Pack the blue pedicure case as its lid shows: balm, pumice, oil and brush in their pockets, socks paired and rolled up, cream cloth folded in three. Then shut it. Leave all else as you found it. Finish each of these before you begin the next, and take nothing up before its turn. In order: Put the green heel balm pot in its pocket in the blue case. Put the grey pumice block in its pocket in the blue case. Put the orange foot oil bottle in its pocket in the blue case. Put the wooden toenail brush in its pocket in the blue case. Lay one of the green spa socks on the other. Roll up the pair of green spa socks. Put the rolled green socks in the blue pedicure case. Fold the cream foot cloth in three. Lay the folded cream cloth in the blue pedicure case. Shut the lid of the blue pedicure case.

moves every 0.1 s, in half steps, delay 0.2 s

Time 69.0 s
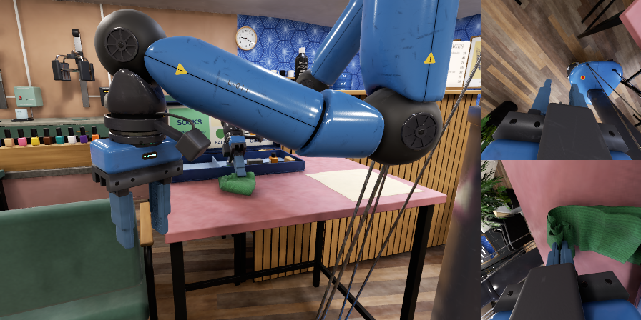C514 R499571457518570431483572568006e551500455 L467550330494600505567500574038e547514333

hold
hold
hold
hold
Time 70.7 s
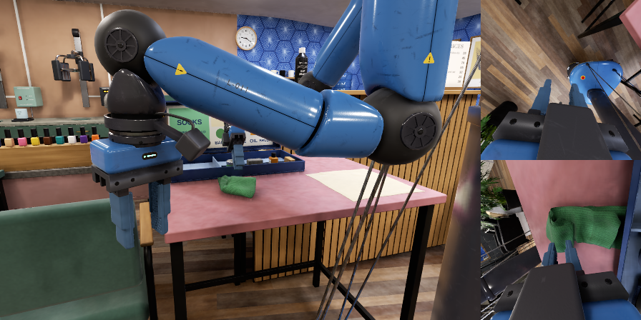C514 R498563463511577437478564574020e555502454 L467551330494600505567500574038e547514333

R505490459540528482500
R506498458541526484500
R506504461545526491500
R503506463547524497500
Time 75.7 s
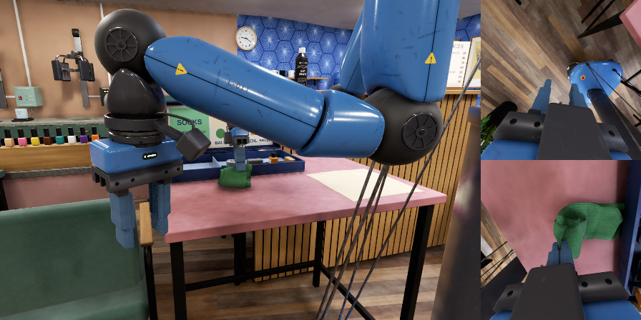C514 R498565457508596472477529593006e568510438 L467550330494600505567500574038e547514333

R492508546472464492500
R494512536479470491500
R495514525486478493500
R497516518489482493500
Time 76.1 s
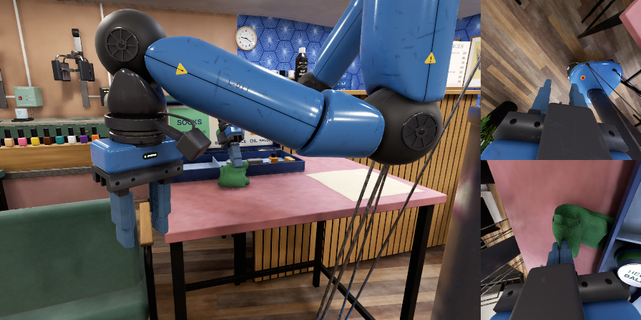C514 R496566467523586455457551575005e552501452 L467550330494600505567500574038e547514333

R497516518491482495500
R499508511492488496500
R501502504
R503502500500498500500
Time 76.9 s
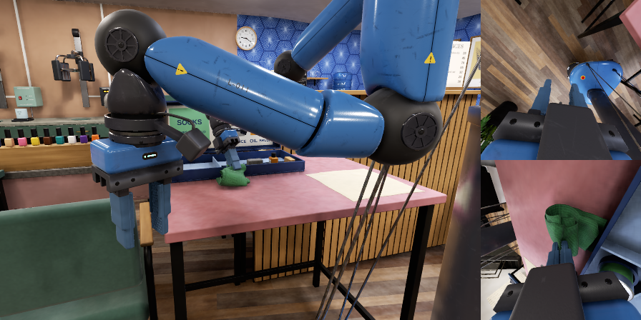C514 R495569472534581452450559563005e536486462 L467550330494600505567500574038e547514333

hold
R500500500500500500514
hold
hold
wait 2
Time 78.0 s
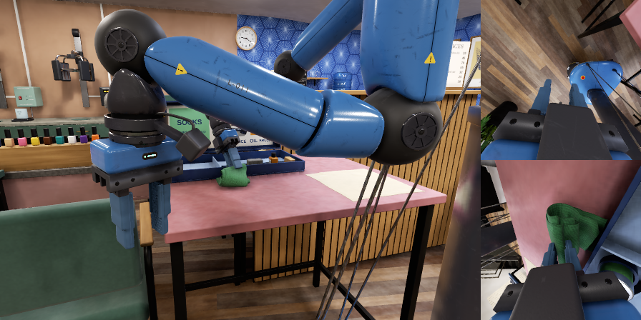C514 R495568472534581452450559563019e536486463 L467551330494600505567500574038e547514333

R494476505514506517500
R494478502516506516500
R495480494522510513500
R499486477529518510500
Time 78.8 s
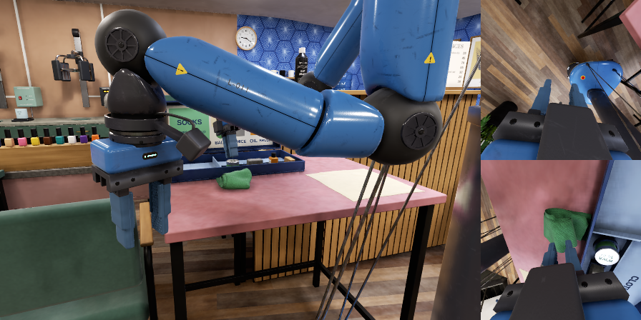C514 R492557472515595474453530583019e553503449 L467551330494600505567500574038e547514333

R506508466545524520500
R506510466545524520500
R502506475534518516500
R501502489515508508500
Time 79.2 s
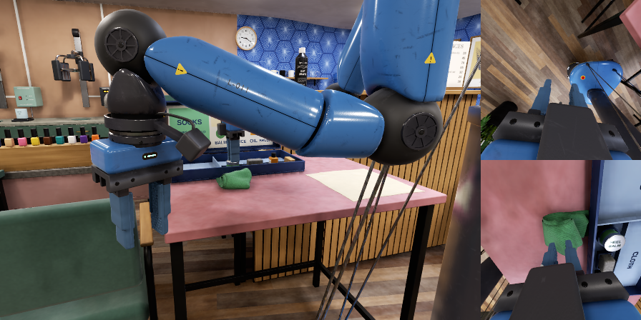C514 R493559464502600505468496595019e567510436 L467551330494600505567500574038e547514333

hold
R498502501500500500500
hold
hold
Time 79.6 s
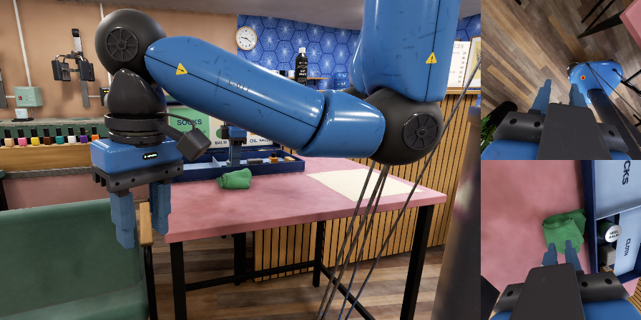C514 R494560460495598521478479595019e574512432 L467550330494600505567500574038e547514333

R502514496500502500540
R505530493499506498540
R505536493499506498540
R503536495498506501540
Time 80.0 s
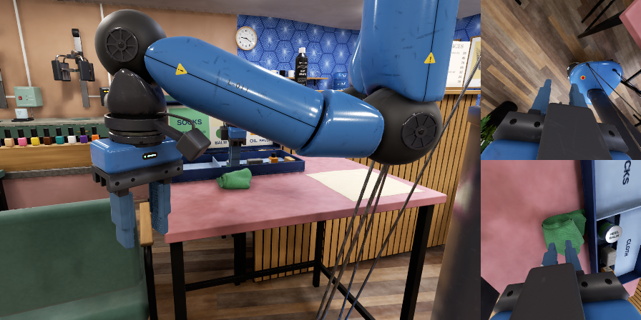C514 R493561460495598521478479595019e574512431 L467550330494600505567500574038e547514333

R503536495498506501540
R503536495499506498534
R500532494499506498500
R502530496
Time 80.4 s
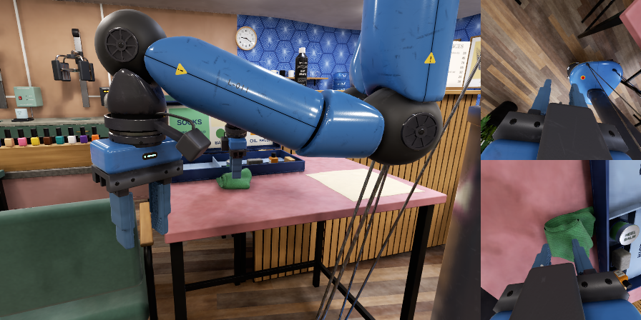C514 R494569459497598520483480596051e575512431 L467551330494600505567500574038e547514333

R502530499
R500528500
R500516500
hold
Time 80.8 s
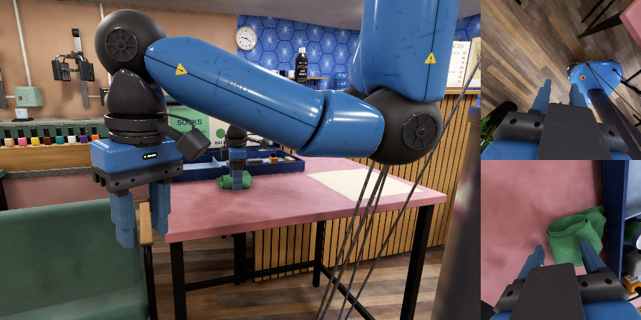C514 R495577458498598519485480597070e574512431 L467551330494600505567500574038e547514333

hold
hold
hold
hold
hold
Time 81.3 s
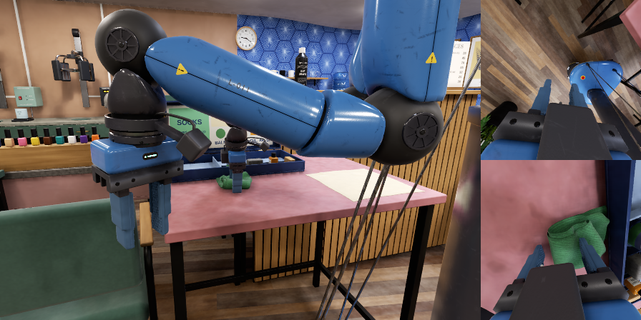C514 R494578458497598520485479597071e574512431 L467551330494600505567500574038e547514333

R501508510497500500460
R498510520497500500460
R498510525497500500460
R498512525499500498460
R499516524497500497490
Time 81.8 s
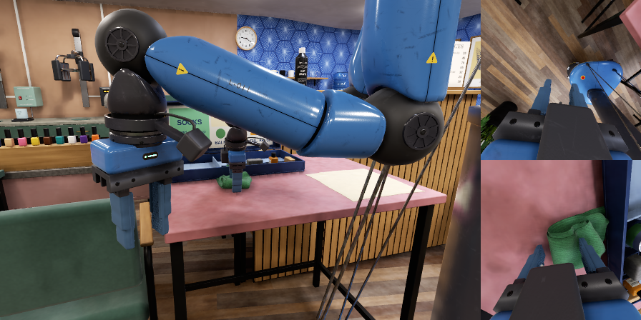C514 R494578460497598520486479597062e573512432 L467550330494600505567500574038e547514333

R501518520496500498490
R502520514496500498490
R504520507496500498490
R504518505496500498490
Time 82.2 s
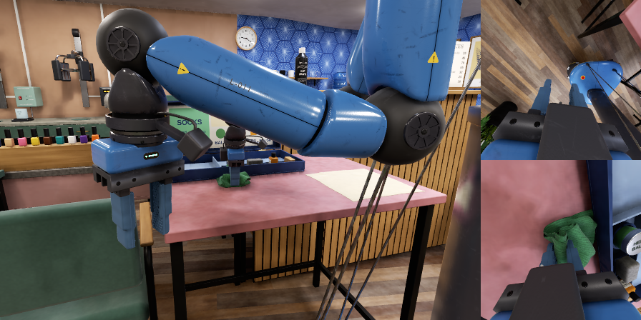C514 R493577465497598521486479597028e572511433 L467550330494600505567500574038e547514333

R504520502496500498490
R506520498496500498490
R506520498496500498490
R506520498496500498490
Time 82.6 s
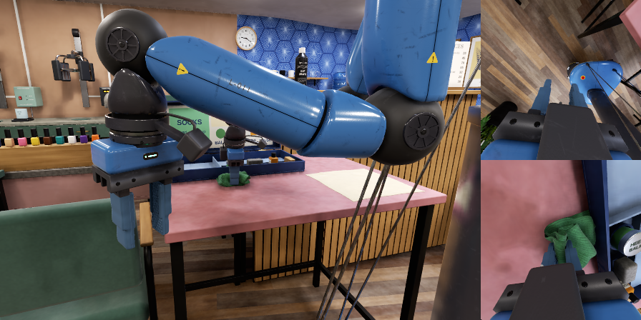C514 R493578466496598521486478597020e571511433 L467550330494600505567500574038e547514333

R504520502496500498490
R504520499495498497493
R504520499496498495493
R504520499497500497493
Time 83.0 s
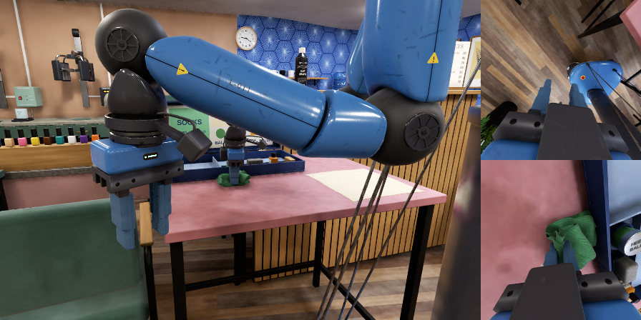C514 R493578466496598521486478597014e572512433 L467550330494600505567500574038e547514333

hold
R506520500496500498495
R506520500496500498495
R506520500497500497495
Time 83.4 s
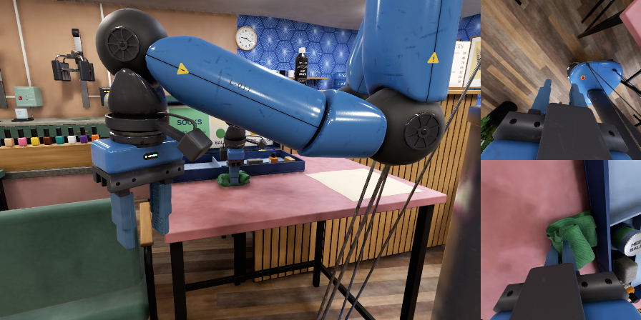C514 R493577466496598521486478597010e571511433 L467550330494600505567500574038e547514333

hold
hold
hold
hold
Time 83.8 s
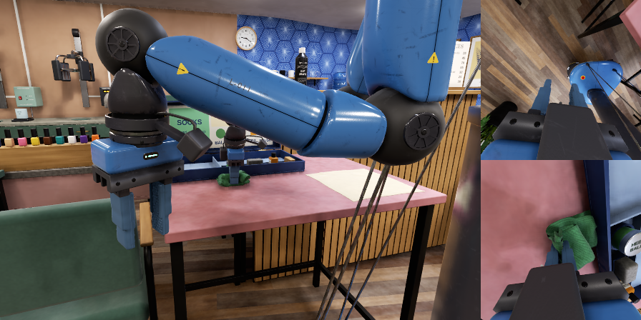C514 R493578466496598521486478597010e571512433 L467550330494600505567500574038e547514333

hold
R504484502493518498500
R504448502490536498500
R500424503490544501500
R500414500493544501500
R500412500493546501500
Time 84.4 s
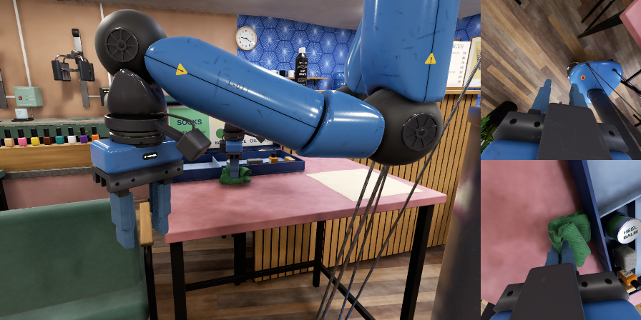C514 R493570466500599517503483599009e571511434 L467551330494600505567500574038e547514333

R497416505491548502500
R483432517488552507500
R469454531486556512500
R456476544486556517500
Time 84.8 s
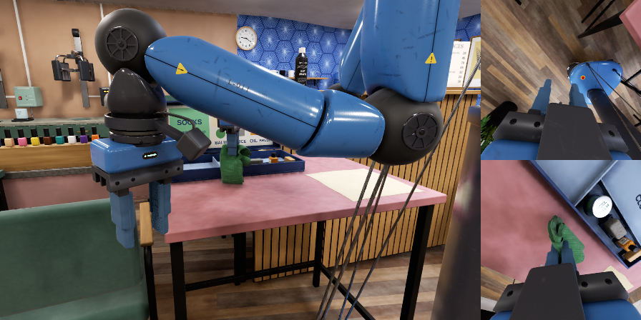C514 R493552467503599510537490592009e566510436 L467550330494600505567500574038e547514333

R449490551485556520500
R448498554487556522500
R447500555485554523500
R445502556487554524500
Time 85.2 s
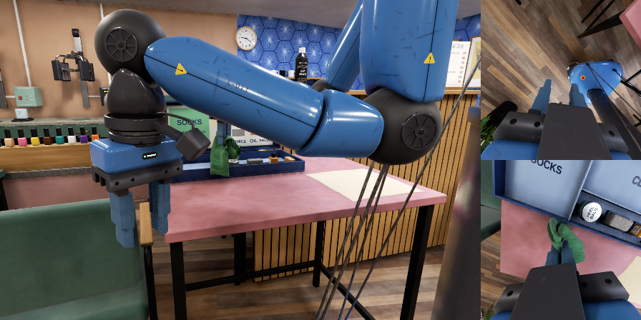C514 R483547477492600500572506569009e559506443 L467550330494600505567500574038e547514333

R444502558487556524500
R444502558485556523500
R443504556487554522500
R441514547491552521500
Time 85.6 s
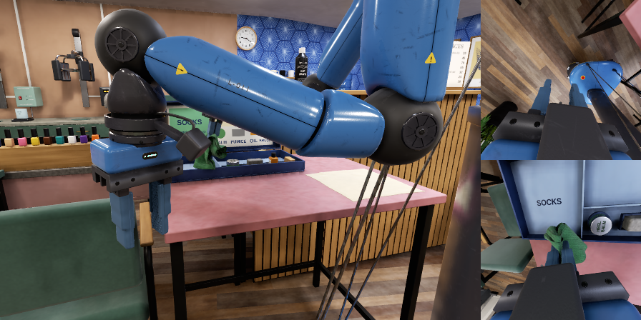C514 R470547489474596496591526532009e554503450 L467550330494600505567500574038e547514333

R437526537495550519500
R437534524500544518500
R440538516503536516500
R445540512502526512500
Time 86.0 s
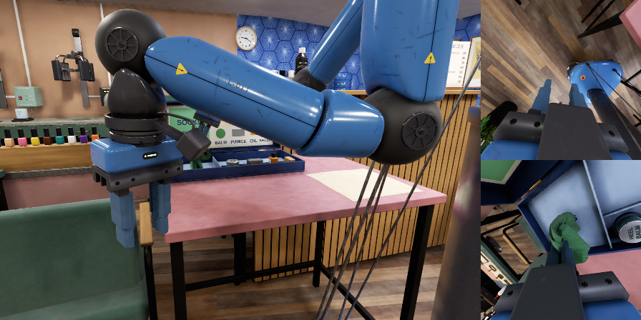C514 R457551499460592502591540494009e549499455 L467550330494600505567500574038e547514333

R448540513501516507500
R454540510
R457538508503502503500
R460530508511500519500
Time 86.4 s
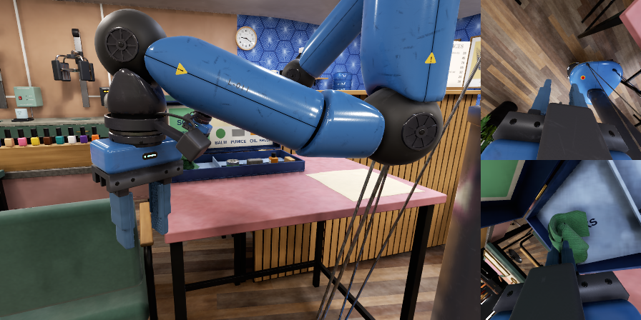C514 R445560502454588510586547479009e541493457 L467550330494600505567500574038e547514333

R461522509522500542500
R468520506524500550500
R499518498507500518500
R534520490486498478500
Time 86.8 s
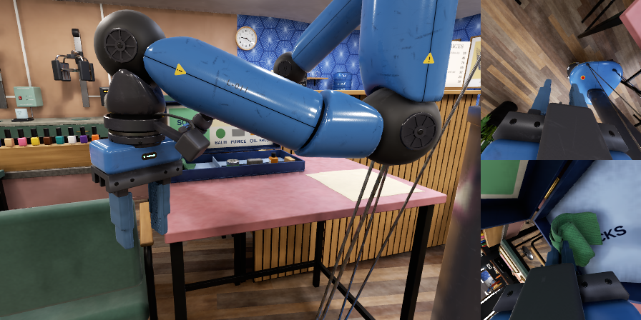C514 R436567505438576519575564484009e536488459 L467551330494600505567500574038e547514333

R542518488485498482500
R538512489495500504500
R525508489501500510500
hold
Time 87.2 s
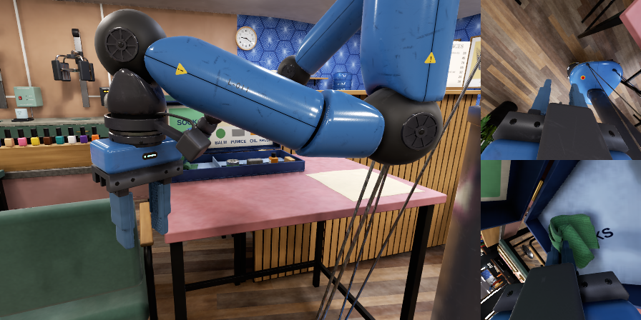C514 R442570503441579515577561481009e538490458 L467551330494600505567500574038e547514333

R502500499501500502500
hold
hold
hold
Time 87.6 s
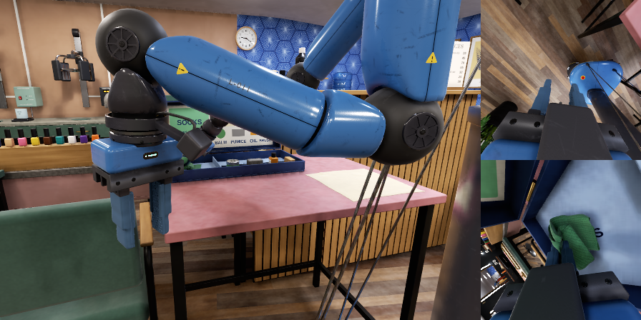C514 R444570502438577515575564482009e544495456 L467550330494600505567500574038e547514333

hold
R502500499500500500523 L502498499500500500494
hold
L500500500
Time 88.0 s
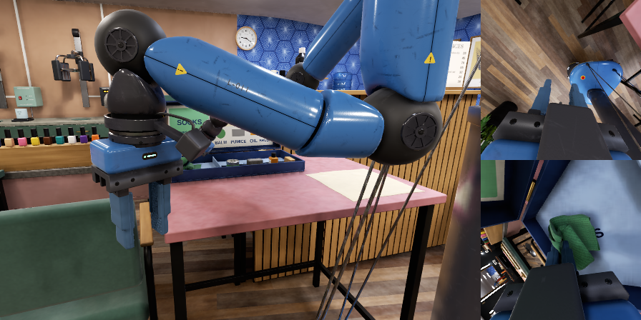C514 R444571502438577515575564482009e544495456 L467550330494600505567500574038e547514333

hold
hold
hold
R506502498499500498500 L503500503500502500500
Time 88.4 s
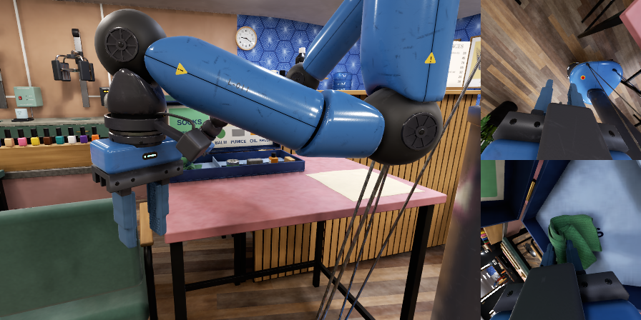C514 R444570502438577515575564482030e544495456 L467550330494600505567500574032e547514333

R528502492496500485500 L518504524500510500500
R552500488491498468500 L537510550497520500500
R555478488493480461500 L547512562497524500500
R545452491499460464500 L547512562498526501500
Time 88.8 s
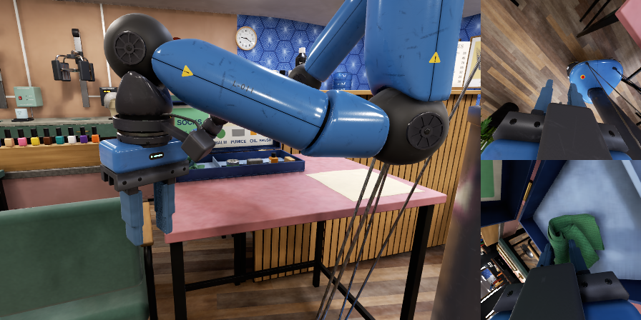C514 R447570501444581513579558481031e545496455 L469551333494600505571501570032e549514333

R536438490501444470500 L547510562498526501500
R535438486502432475500 L546512564498524501500
R551454473509424482500 L544514562500524500500
R570474459512418490500 L546512561500526500500
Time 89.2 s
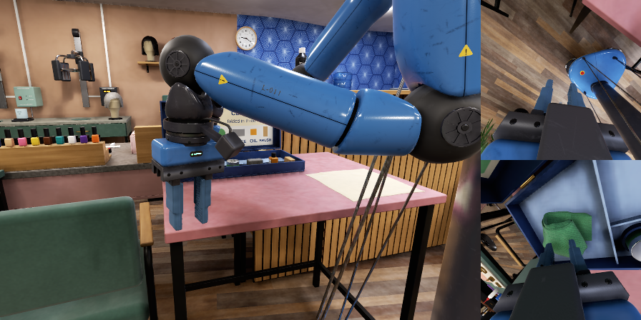C514 R457560499464593498593536509032e546496457 L480554348495600503583503555032e559512329

R585490449515414496500 L547510562500526500500
R588494447517412499500 L550512563500526500500
R590498445517412499500 L547512562500526500500
R588498447516412497500 L547512562498524501500
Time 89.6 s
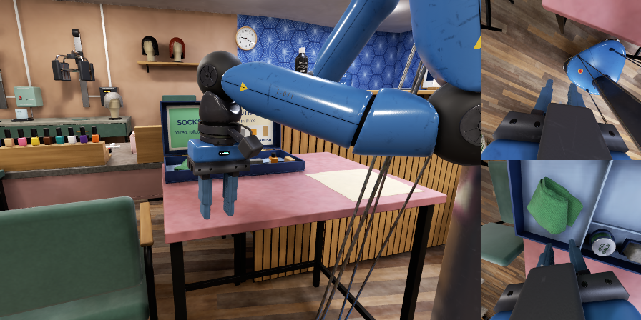C514 R473555489474596489571527565032e553501453 L490557361495600503592504538032e562511322

R588500447514412498500 L546514564497524500500
R590502448516412500500 L546514564499526498500
R590508448517412499500 L546512564500526500500
R590512448517412499500 L546512564500526500500
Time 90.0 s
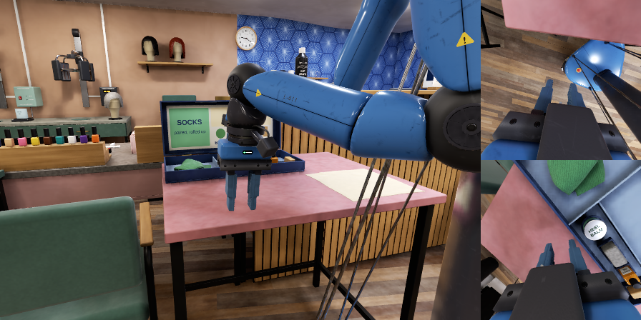C514 R492555478483598487515516598032e567509444 L501560375495600502598505520032e558511315

R590520448514412498500 L546512564499526498500
R588526449514412498500 L546512564499524498500
R585528452517414499500 L547512565500524500500
R587528451517414499500 L547512565500526500500
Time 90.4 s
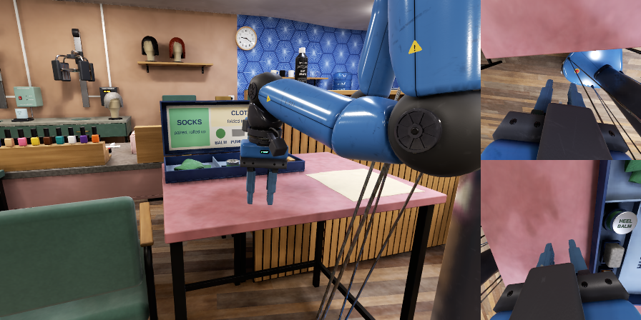C514 R512558466491599491451504587032e583513433 L511562389495600501600505500032e550512316

R587528451516414500500 L546512564499526498500
R582526455516418500500 L545510559497524500500
R552516472510446499500 L529506538500514500500
R518506490
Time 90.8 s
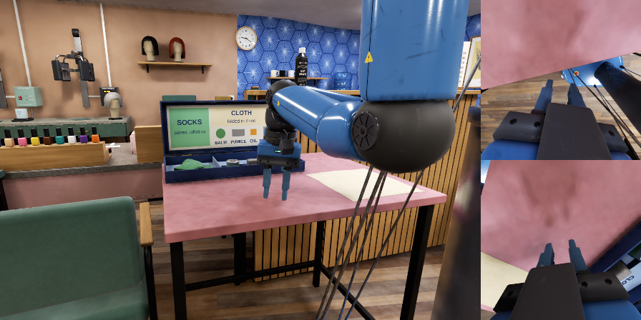C514 R531565456495600500408495539032e603513422 L521565403495600501598505480032e544514323

L498500501
hold
hold
R500500500500500500500 L500500500500502500500
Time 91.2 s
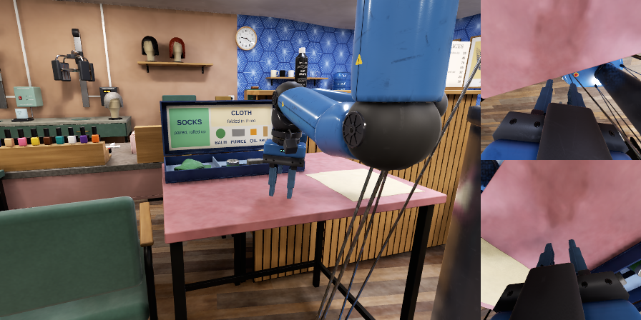C514 R535566453495600502403494524032e611512419 L523566406495600501597505477032e542514327

B500500498
B499500492
L500498500 B499500484
B499500474
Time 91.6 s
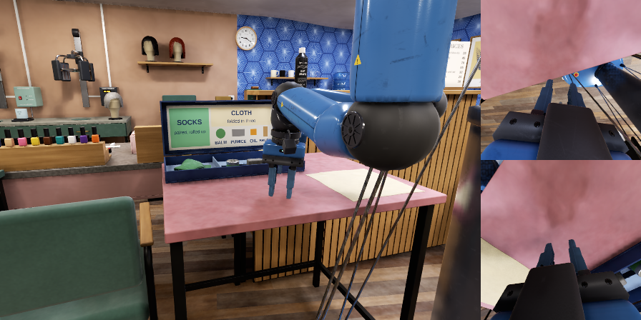C514 R535566454495600502403495524032e611512419 L524566406495600502597505475032e542514327

B499499465
B498499457
B497499450
B497500443
